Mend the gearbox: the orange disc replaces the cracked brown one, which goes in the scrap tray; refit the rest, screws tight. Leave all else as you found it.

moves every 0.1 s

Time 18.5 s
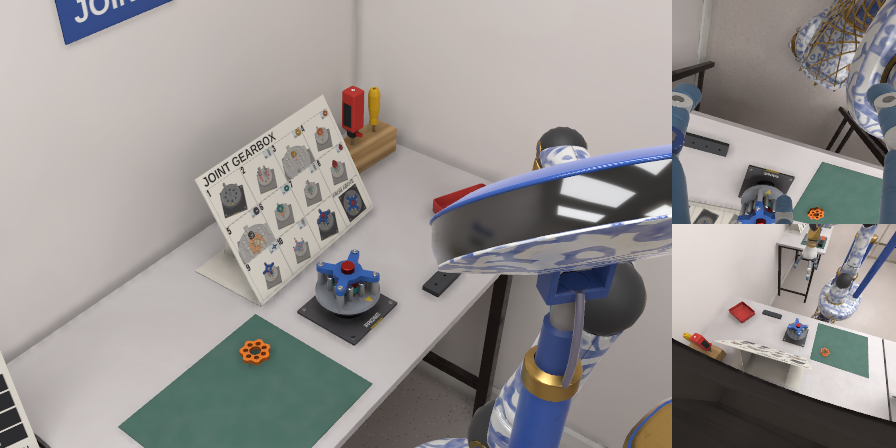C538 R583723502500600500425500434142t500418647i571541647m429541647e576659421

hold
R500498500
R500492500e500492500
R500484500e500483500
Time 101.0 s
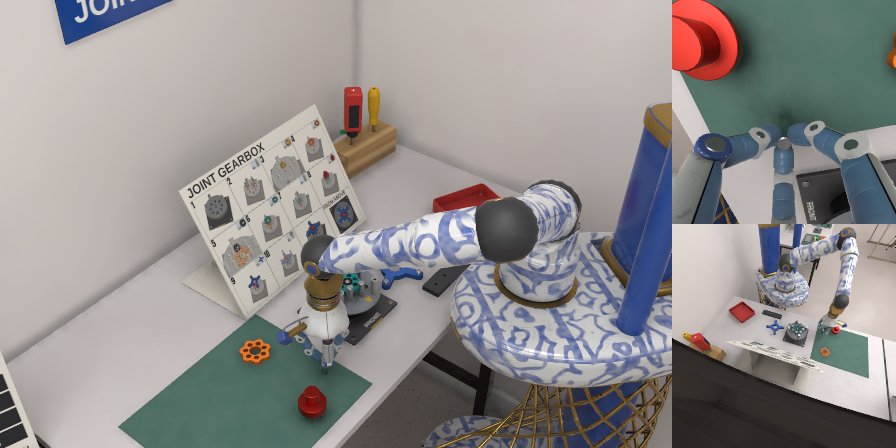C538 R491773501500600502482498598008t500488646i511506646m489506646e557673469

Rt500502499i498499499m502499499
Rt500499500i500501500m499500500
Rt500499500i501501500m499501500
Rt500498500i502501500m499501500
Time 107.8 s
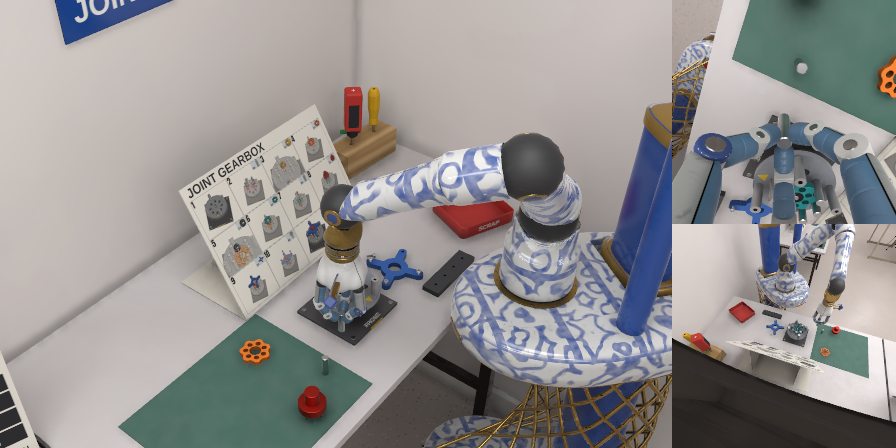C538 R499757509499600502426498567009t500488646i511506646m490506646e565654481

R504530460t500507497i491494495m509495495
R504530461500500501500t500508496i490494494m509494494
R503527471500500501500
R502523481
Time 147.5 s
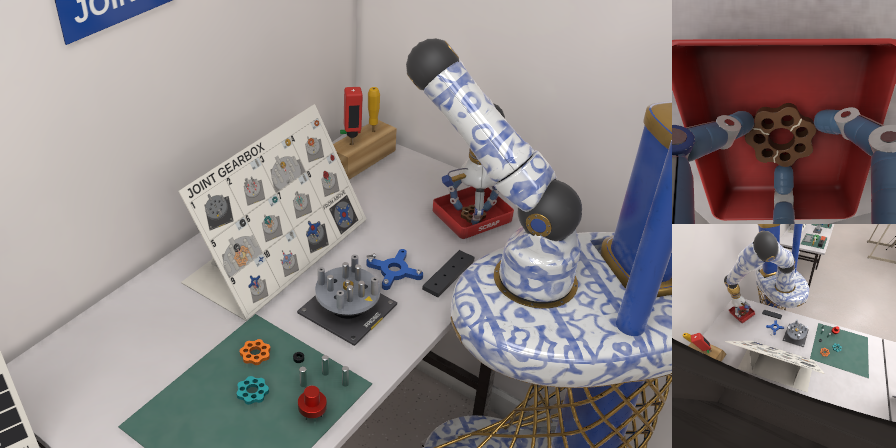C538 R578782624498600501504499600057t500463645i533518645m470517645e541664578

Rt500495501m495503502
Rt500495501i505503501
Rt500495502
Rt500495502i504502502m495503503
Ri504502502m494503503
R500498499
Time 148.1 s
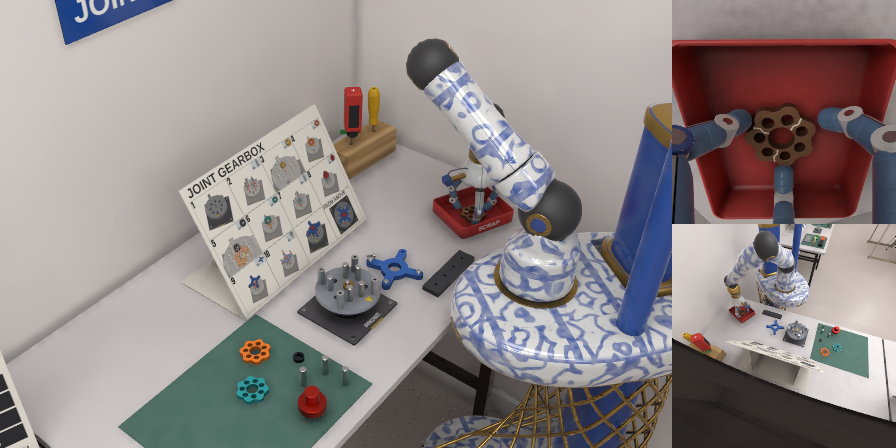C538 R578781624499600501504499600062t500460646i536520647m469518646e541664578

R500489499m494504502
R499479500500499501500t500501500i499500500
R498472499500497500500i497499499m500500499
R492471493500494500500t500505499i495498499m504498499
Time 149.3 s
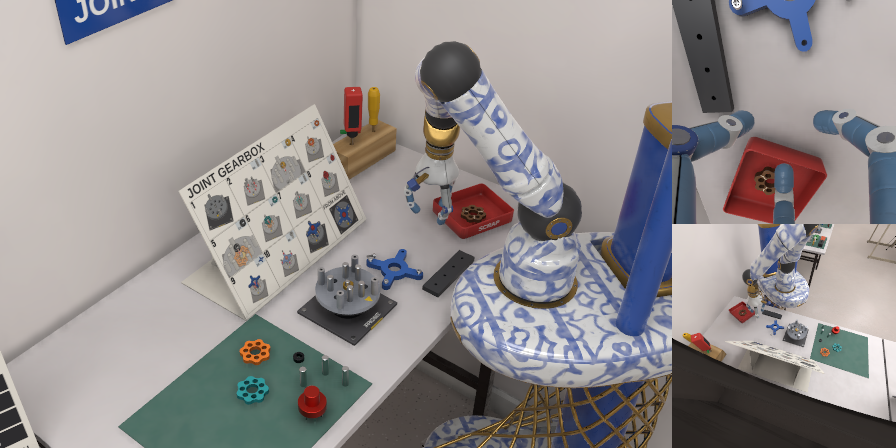C538 R548761597499600500462499593058t500463646i532518647m469518646e543646537

R460491463499485500500e509494461
R460492463500486500500e510496464
R460492464500486501500e511498467
R461492464499486501500e510499471
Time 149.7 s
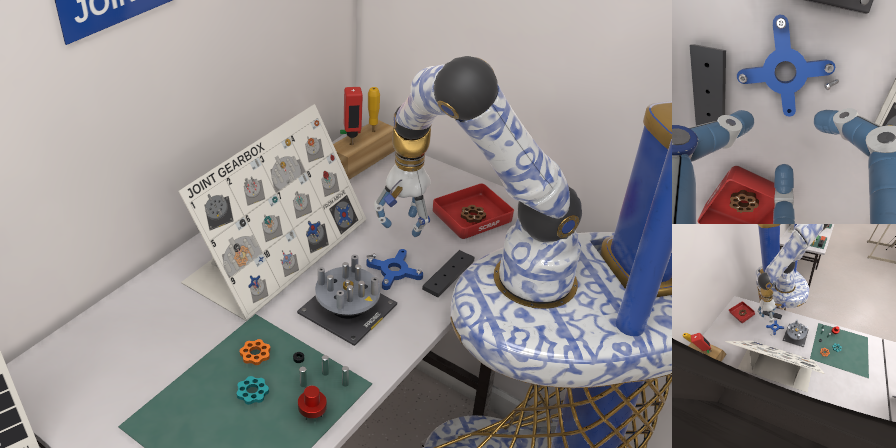C538 R531757581499600501444499583058t500463646i532519647m468518646e547644521

R460491464499485500500e509501473
R460493464499486500500e507502476
R460495464499486500500e504504479
R460497463499486501500e502505481
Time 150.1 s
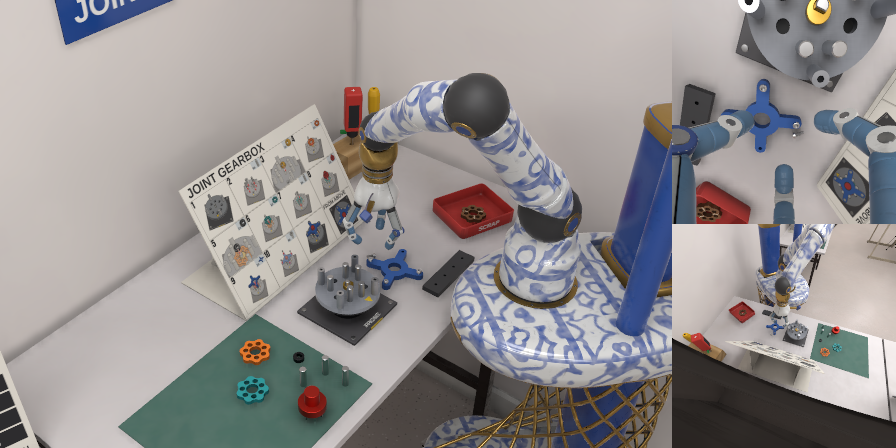C538 R515754566500600500428500570058t500463647i532519647m468518646e550646510

R460499463499486501500
R460500464500486501500
R459500463500485500500
R460500463499485500500
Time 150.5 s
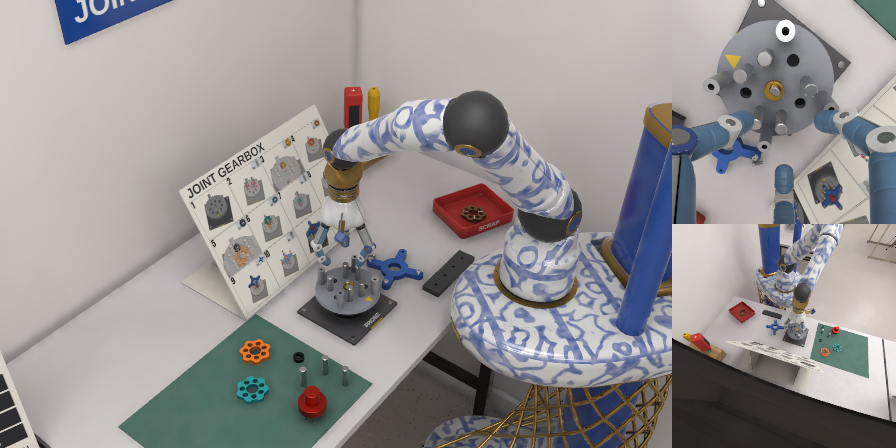C538 R498754550500600501415500553058t500463647i532519647m468519646e549649502

R459501463499486501500e490514487
R460502464499486501500e489516487
R460503464499486501500e487517490
R460507465499485500500
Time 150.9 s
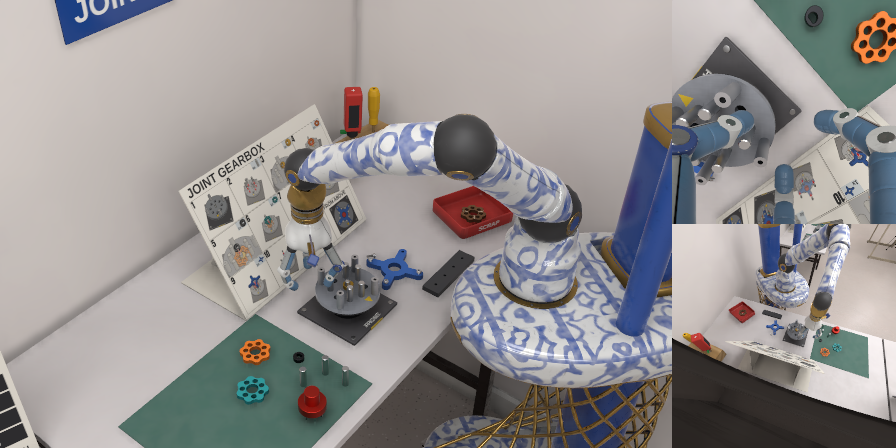C538 R481755535500600500406500535058t500463647i532519647m468519646e544656497

R461515466499485501500
R463522467499486501500
R465526469499486501500
R466529470500487501500
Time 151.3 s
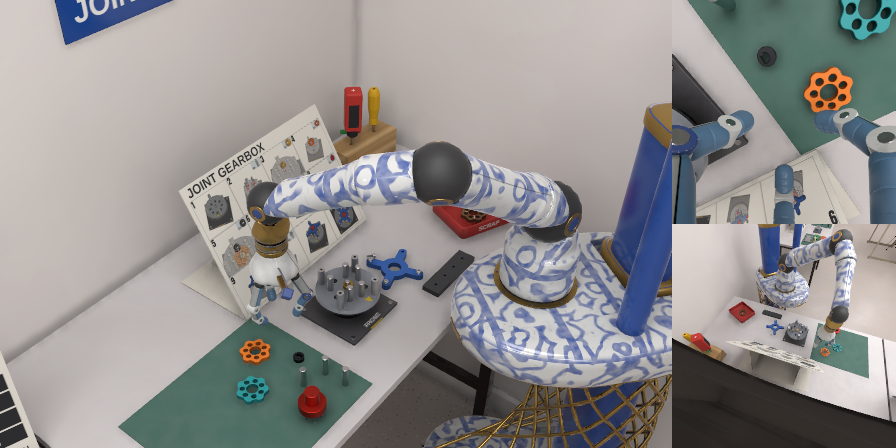C538 R466764521501600500401501515058t500463647i532519647m468519646e536666494

R468530473500488501500e479533495
R476528479499489501500e483529497
R486525489499491501500
R494518497499495501500
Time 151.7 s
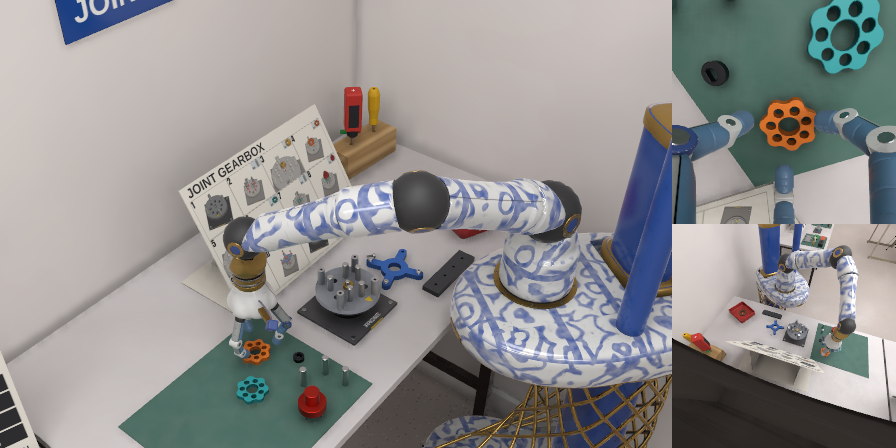C538 R458775513501600500400501501058t500463647i532519647m468519646e529678493

R498508500499498501500
hold
hold
R500500501
hold
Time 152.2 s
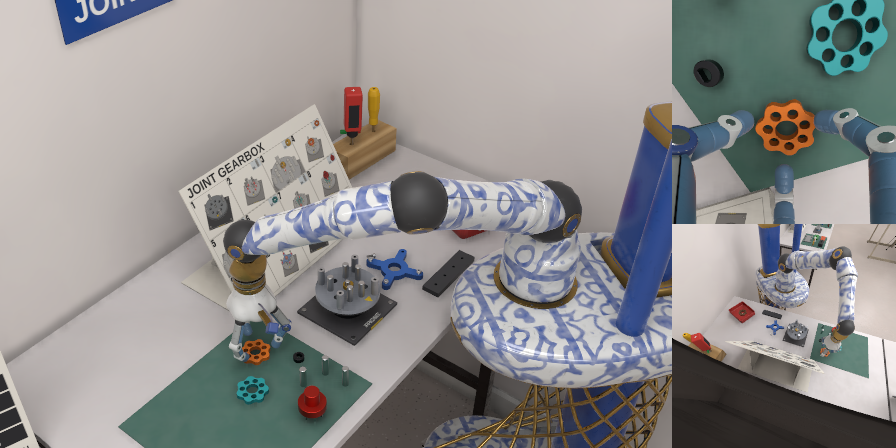C538 R457776513500600500400500500058t500463647i532519647m468519646e528679493

hold
R500500501
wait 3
R497501499
R495504499501500500500
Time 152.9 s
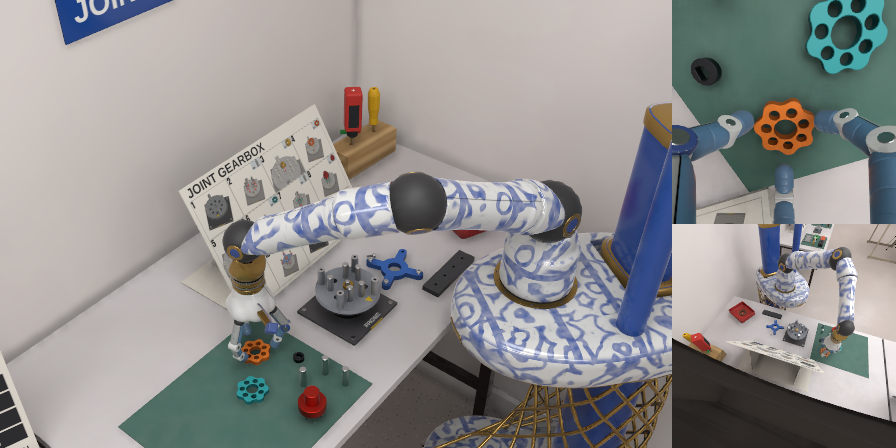C538 R457777513500600500400500500058t500463647i532519647m468519646e528679493

R496509499
R499512500
R500510500500500501500
R500507501
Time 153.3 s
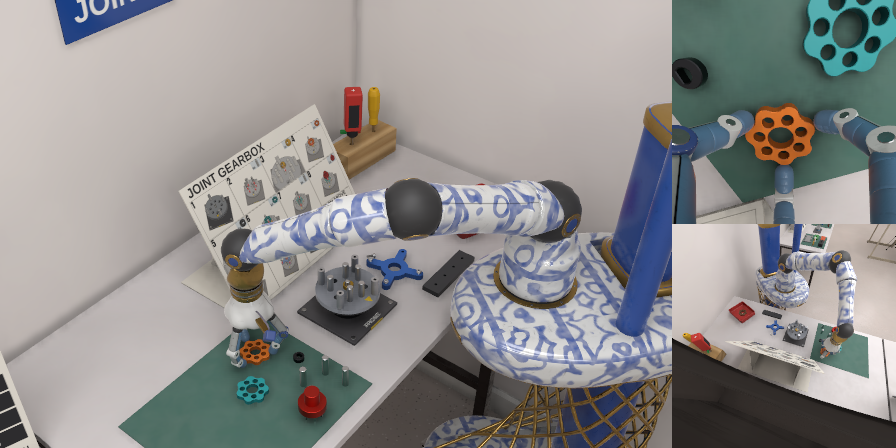C538 R456781513500600500400500500058t500463647i532519647m468519646e526682493

R500504500
hold
hold
Rt500505500i496498500m504498500
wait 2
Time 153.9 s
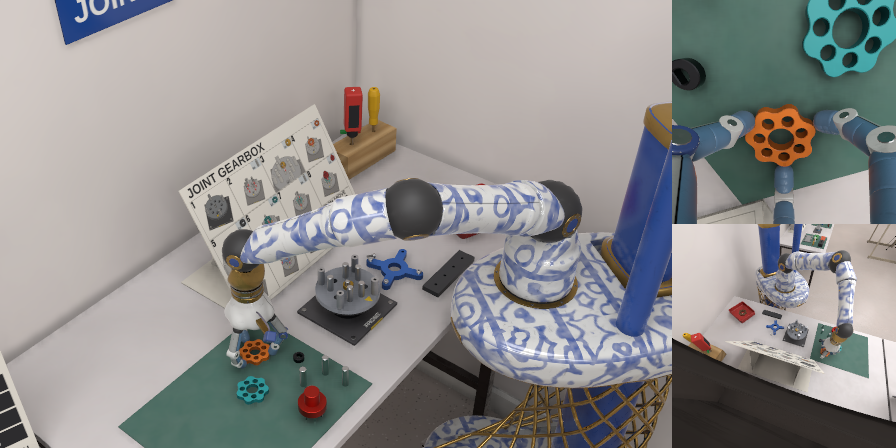C538 R456781513499600500400499500056t500465647i532518646m469518646e526682493

Rt500499500i496498500m499500500
Rt500504499i496498499m504498499
Rt500510497i488494496m512493496
Rt500516495i482490493m519489493
Rt500516495i480489493m520488493
Ri481489494
hold
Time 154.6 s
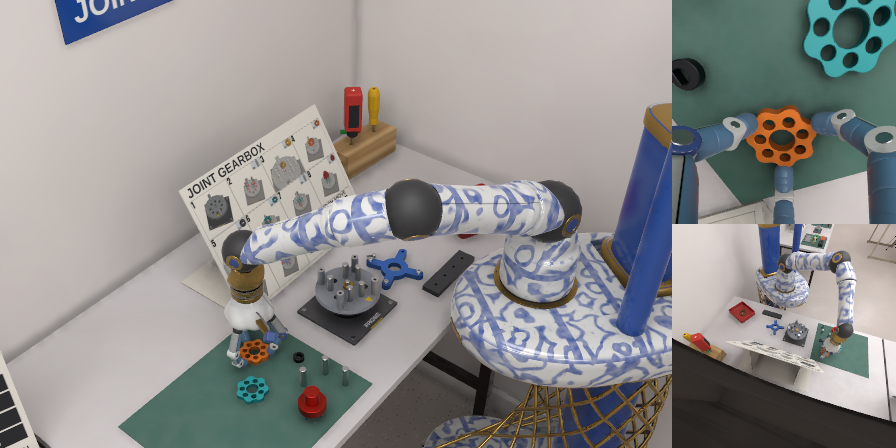C538 R456781513499600500400499500052t500467646i530517646m470517646e526682493

hold
hold
R501498501
R501493501
R500487500
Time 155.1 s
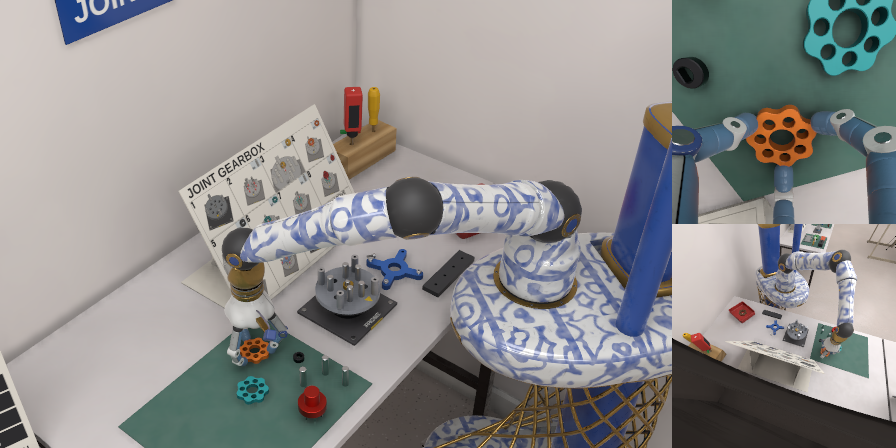C538 R456779513500600500400500500052t500467646i530517646m470517646e527682493

R500485500
R500490500
hold
hold
hold
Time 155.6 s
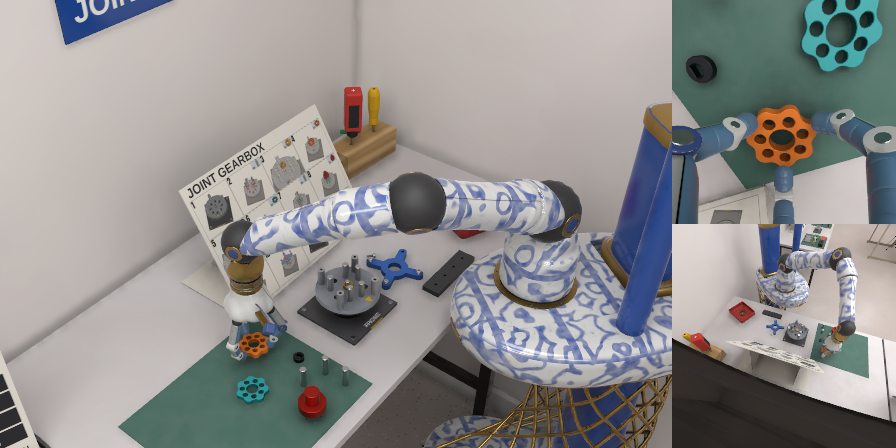C538 R456776513500600501400500500052t500467646i530517646m470517646e528679494

hold
hold
hold
R500500499
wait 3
R508492506
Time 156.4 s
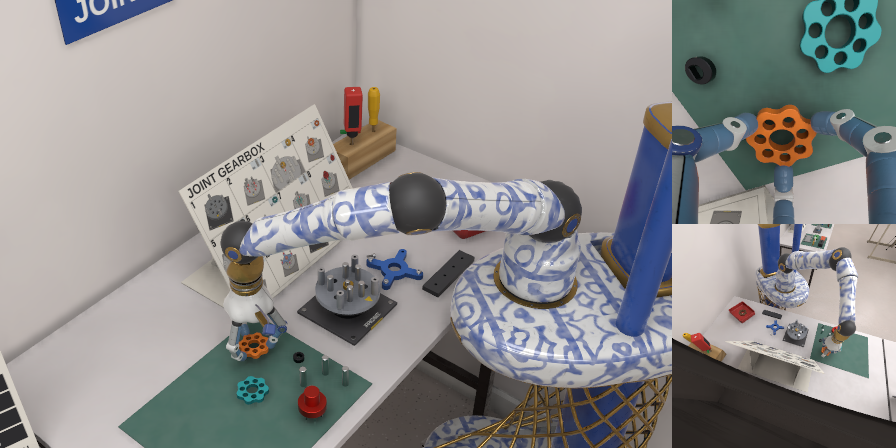C538 R456776513500600501400500500052t500467646i530517646m470517646e528680493

R517484512
R527475519e518471500
R533470523e522466502
R536466526500499499500e525463505
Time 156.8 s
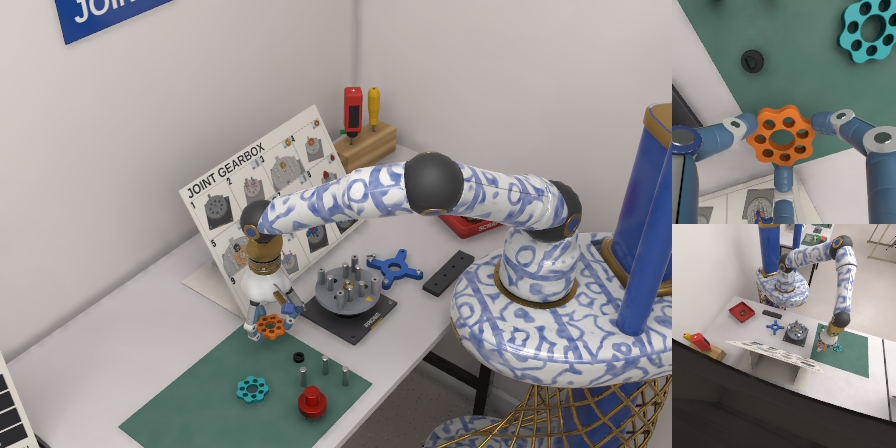C538 R466767520499600500400499500052t500467646i530517646m470517646e534668494

R538466528i481490493m520490493e527463509
R540470528e528466511
R542474529500500499500e528468513
R543481531e526471514
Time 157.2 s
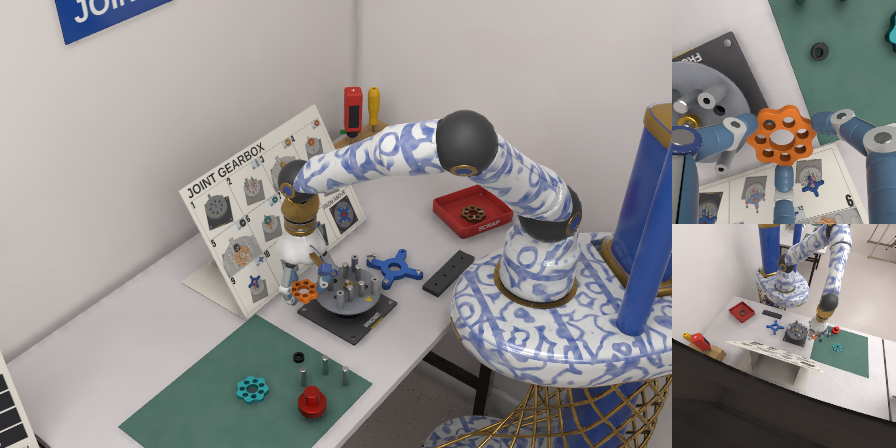C538 R482755532499600500400499499052t500467646i530517646m470517646e546653499

R545487533e525474516
R543495531e520480516
R538502527500499499500e515485515
R524510517
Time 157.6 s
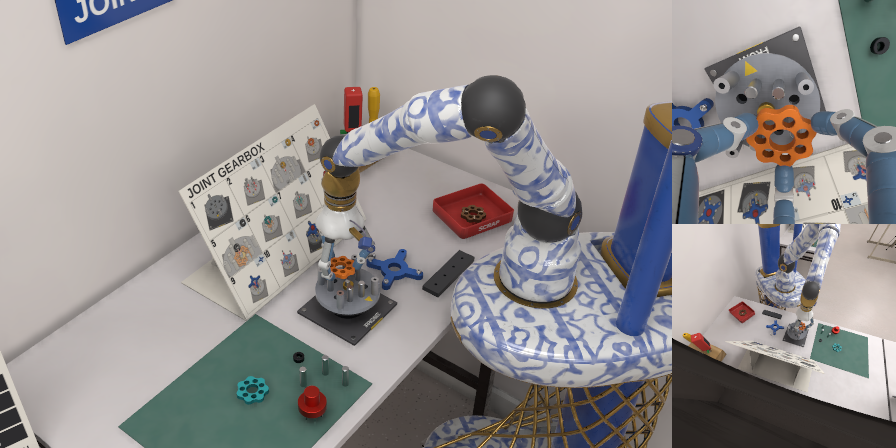C538 R500753544499600499400499498052t500467646i530517646m470517646e555644506

R509515507
R501512501
hold
hold
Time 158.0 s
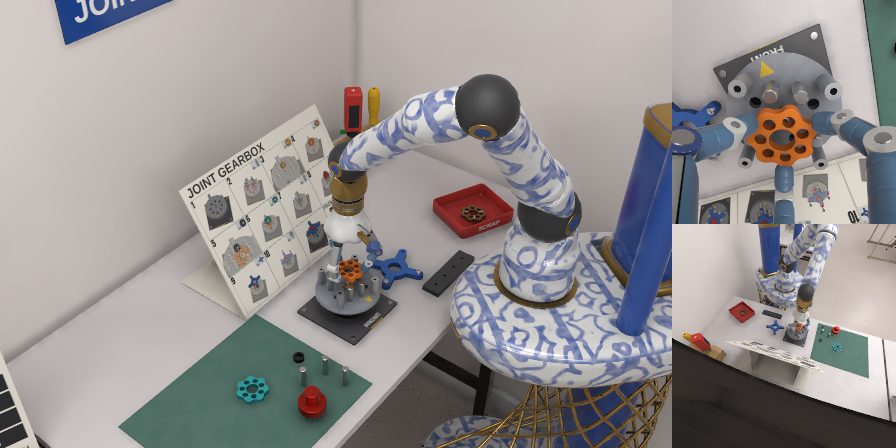C538 R502757546499600499400499498052t500467646i530517646m470517646e553645507

hold
R500503500i480491493
R500507500501499500500
R500509500
